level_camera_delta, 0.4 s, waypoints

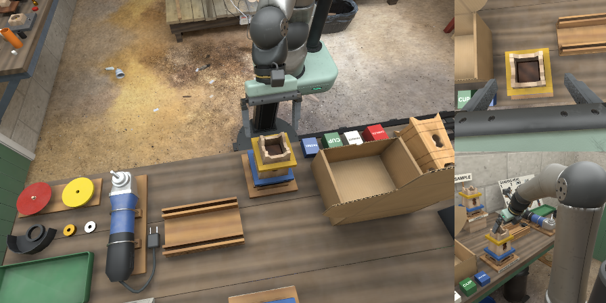R 85 496 337, 8 86 -51, -99 0 -15, 110. Base. Camera 712, -5 87 48, 100 5 0

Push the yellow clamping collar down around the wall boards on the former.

R469447556492499498500 B500500500
